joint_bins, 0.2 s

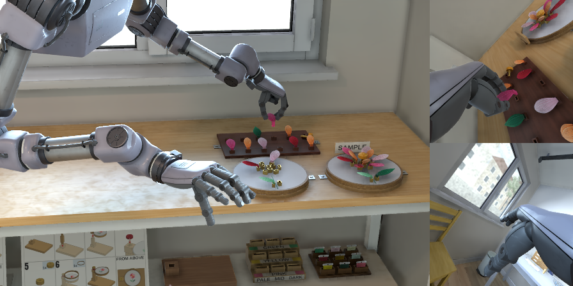R joints -32 2 134 137 29 -134, 406 -235 252, 67 -20 -71, 67 -25 70, 96, tips 15 -12 123, 26 105 124, 5 106 125, -16 106 122, -40 102 103. L joints -23 51 81 20 -32 40, 340 659 96, -6 13 -99, -90 -44 0, 21, tips 15 -29 124, 22 -65 125, 5 -66 125, -12 -42 56, -28 -39 51. Torso joints 652. Base. Camera 668 -1424 930, -22 89 -41, 97 25 2

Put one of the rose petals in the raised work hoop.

128 128 128 128 128 128 255 128 128 128 128 128 128 128 128 128 128 128 128 128 128 128 125 114 157 92 89 161 18 128 128 128 128 128 128 128 128 128 128 128 128 128 128 128 128 128 128 128
